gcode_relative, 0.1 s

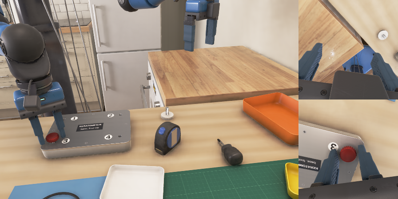R 494 -210 55, 0 0 -100, -20 -98 0, 37. L 589 246 205, 0 0 -100, 0 -100 0, 94. Base. Camera 983 -314 371, -67 58 -47, 67 74 -4

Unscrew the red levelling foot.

T1 G91 G1 X0.2 Y0.0 Z-0.5 A0.0 B0.0 C-1.0 S37.0
